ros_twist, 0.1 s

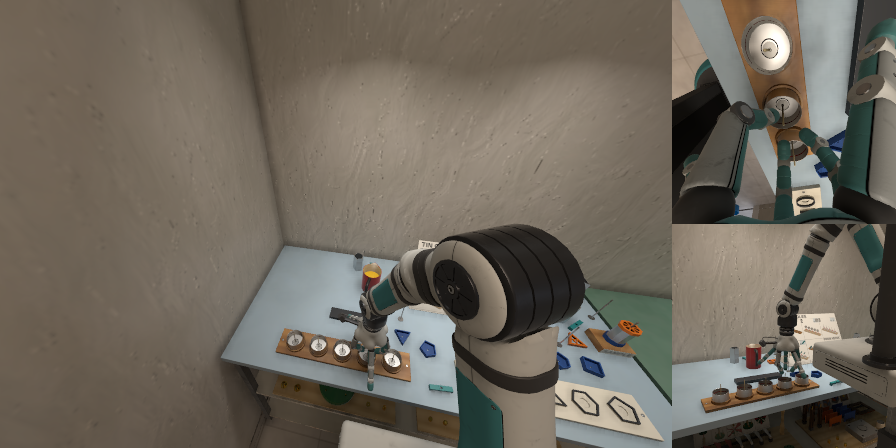R 405 166 932, 3 -2 -100, 41 -91 2, 37, tips 0 -23 146, 112 -36 131, 16 23 147, -17 23 147, -113 -37 129. Base. Camera 28 205 1709, 79 15 -59, 19 -98 0

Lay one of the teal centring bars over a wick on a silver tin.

twist: {linear: {x: -0.021, y: -0.095, z: 0.077}, angular: {x: 0.00, y: 0.00, z: 0.59}}
gripper: {position: 0.026}
thumb: {thumb_x: 0.000, thumb_y: 0.000, thumb_z: 0.000}
index: {index_x: 0.000, index_y: 0.000, index_z: 0.000}
middle: {middle_x: 0.000, middle_y: 0.000, middle_z: 0.000}
ring: {ring_x: 0.000, ring_y: 0.000, ring_z: 0.000}
little: {little_x: 0.000, little_y: 0.000, little_z: 0.000}
cmd_vel: {linear: {x: 0.000, y: 0.000}, angular: {z: 0.00}}
